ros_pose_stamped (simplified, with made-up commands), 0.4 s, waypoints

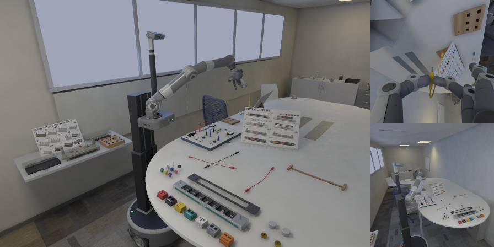R 604 614 389, 38 37 -85, -78 62 -8, 4, tips 0 -16 159, 30 95 176, 0 11 161, -30 95 177. Base. Camera 1250 -1362 798, -51 79 -35, 84 54 -2
pose: {position: {x: 0.6038, y: 0.6138, z: 0.3893}, orientation: {x: -0.428, y: 0.861, z: 0.083, w: 0.263}}
gripper: {position: 0.0037}
thumb: {thumb_x: 0.0000, thumb_y: -0.0158, thumb_z: 0.1587}
index: {index_x: 0.0303, index_y: 0.0949, index_z: 0.1764}
middle: {middle_x: 0.0000, middle_y: 0.0113, middle_z: 0.1607}
ring: {ring_x: -0.0303, ring_y: 0.0945, ring_z: 0.1766}
base: {forward: 0.0000, left: 0.0000, turn_left: 0.000}

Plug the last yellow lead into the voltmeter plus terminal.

pose: {position: {x: 0.6417, y: 0.6368, z: 0.3281}, orientation: {x: -0.417, y: 0.847, z: 0.135, w: 0.301}}
gripper: {position: 0.0000}
thumb: {thumb_x: 0.0000, thumb_y: -0.0013, thumb_z: 0.1492}
index: {index_x: 0.0303, index_y: 0.0948, index_z: 0.1765}
middle: {middle_x: 0.0000, middle_y: -0.0137, middle_z: 0.1428}
ring: {ring_x: -0.0303, ring_y: 0.0944, ring_z: 0.1765}
